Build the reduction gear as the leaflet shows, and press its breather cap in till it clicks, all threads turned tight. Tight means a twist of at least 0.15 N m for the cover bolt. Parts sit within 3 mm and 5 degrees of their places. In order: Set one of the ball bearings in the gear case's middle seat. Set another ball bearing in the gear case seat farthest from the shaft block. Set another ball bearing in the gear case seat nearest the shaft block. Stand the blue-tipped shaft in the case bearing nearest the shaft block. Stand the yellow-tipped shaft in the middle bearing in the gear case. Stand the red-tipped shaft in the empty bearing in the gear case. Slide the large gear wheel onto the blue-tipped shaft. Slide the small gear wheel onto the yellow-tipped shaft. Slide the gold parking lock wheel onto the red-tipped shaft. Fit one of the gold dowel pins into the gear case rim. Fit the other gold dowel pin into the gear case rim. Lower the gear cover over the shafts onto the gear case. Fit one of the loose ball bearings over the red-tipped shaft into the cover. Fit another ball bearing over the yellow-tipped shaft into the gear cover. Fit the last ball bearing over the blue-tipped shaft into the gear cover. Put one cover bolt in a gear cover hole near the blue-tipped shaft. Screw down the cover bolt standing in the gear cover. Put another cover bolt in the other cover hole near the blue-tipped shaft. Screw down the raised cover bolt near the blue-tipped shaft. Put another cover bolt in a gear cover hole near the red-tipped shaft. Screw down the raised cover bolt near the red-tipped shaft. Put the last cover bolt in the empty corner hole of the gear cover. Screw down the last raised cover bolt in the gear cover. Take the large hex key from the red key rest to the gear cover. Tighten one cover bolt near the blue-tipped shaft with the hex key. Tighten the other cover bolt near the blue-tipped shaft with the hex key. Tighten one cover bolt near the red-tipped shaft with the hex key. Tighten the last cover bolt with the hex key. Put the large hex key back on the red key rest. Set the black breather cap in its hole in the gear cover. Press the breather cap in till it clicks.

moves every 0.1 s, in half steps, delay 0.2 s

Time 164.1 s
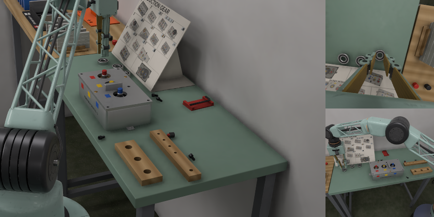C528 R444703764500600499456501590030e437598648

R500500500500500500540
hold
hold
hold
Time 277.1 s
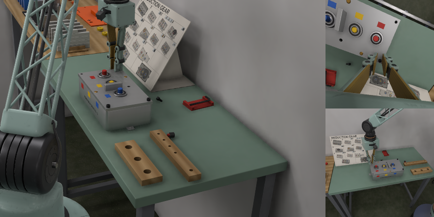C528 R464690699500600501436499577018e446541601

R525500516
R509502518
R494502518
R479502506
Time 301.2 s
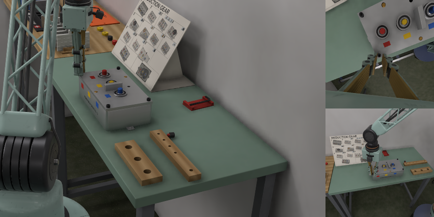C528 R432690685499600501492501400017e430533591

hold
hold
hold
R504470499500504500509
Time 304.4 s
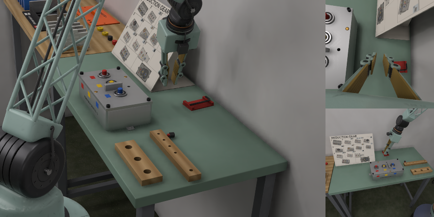C528 R514691674492593536596497529026e473530573

R567512490501584537500
R569516491501582537500
R569518491501580537500
R562522491501570533500
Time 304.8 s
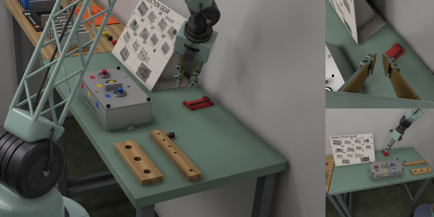C528 R529694672491590542590525465026e482533572

R553526493500556528500
R537530496501540520500
R523532497500526513500
R507524499501512504500
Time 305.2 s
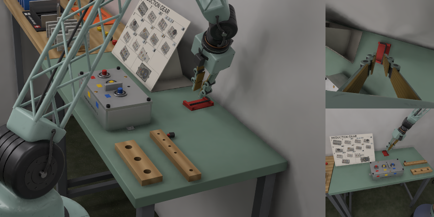C528 R542700670490588547551545427026e495539573

R502516499
R499508498
hold
hold
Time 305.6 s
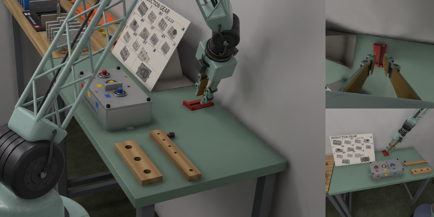C528 R543704670490587548546546424026e497541574

hold
R499512506499500498488
R497524512
R497526515
R497520510
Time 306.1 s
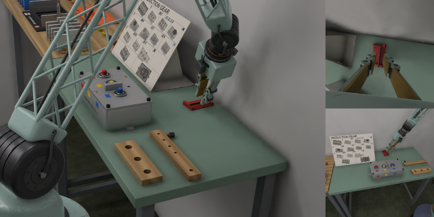C528 R543705671491588547547545424026e498542576

R498514507
R499508506
hold
R502500499
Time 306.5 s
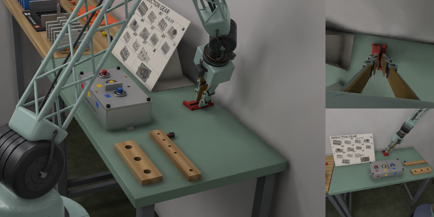C528 R543710673491588547547545424014e499544578

hold
R500500500
R500500500500500500486
R500500500
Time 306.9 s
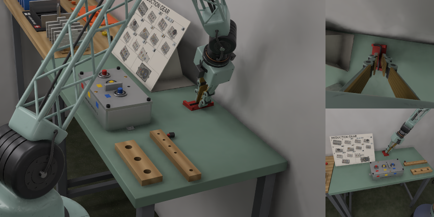C528 R543710673491588547547545424014e499545578

hold
hold
R500496500
R497474500500498500500
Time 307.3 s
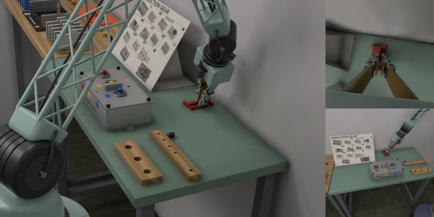C528 R543710673491588547547545424005e499545578

R492452496500492497500
R473442486501468492500
R457446478502442486500
R448456473503428485500
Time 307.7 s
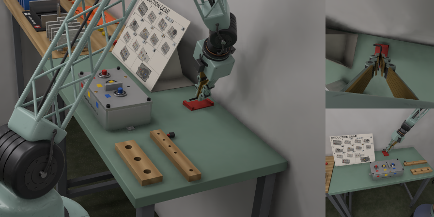C528 R541703672490588547552545427005e496542576

R445470472504424486500
R445482472506424488500
R449486474508424488500
R450486476513424490500
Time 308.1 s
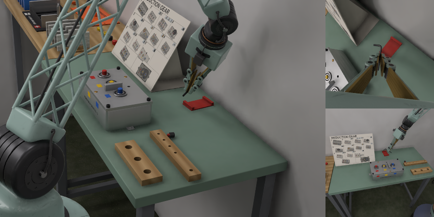C528 R530694667479588542587537466005e491536570

R453488476515424490500
R453488476517424492500
R454488478518426493500
R454488478521426494500
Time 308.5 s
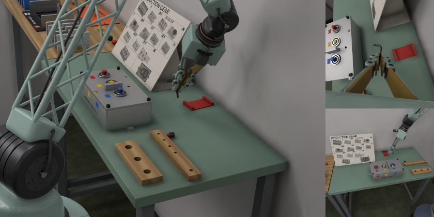C528 R518691660465587534592526529005e490535569

R456490476525426496500
R457490478526428497500
R457490478527428499500
R455488479528430500500
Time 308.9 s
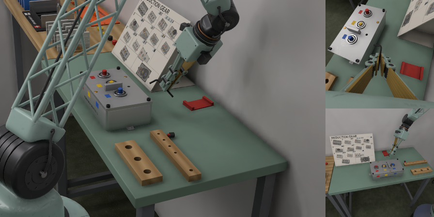C528 R508688655453584527563511577005e490535570

R457490478531430501500
R457490478534430504500
R454490478535432505500
R451490477538434506500
